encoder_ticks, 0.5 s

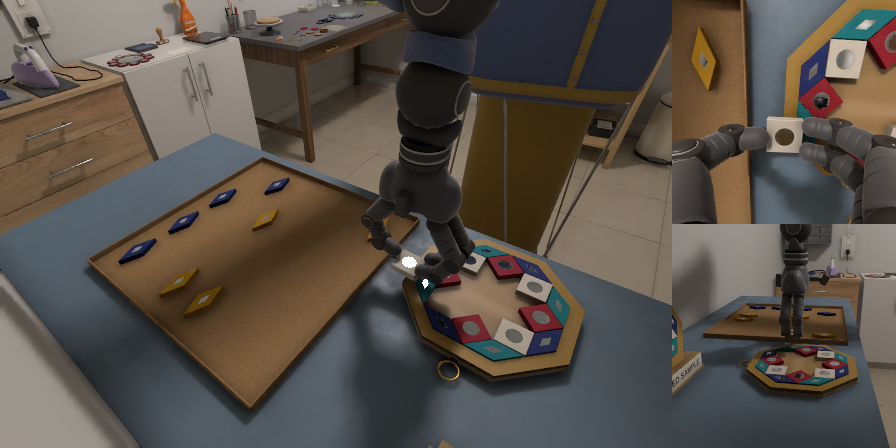R joints 106 30 -117 110 -68 7 89, 712 -122 52, 0 -1 -100, 19 98 -1, 33, tips 0 -28 159, 15 28 160, -15 28 160. Torso joints 639. Camera 1103 -26 461, -67 -38 -64, -46 89 -5
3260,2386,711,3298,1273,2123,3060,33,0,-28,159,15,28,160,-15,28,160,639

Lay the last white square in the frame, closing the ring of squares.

3234,2313,725,3236,1281,2128,3071,19,0,-21,156,15,23,158,-15,23,158,639
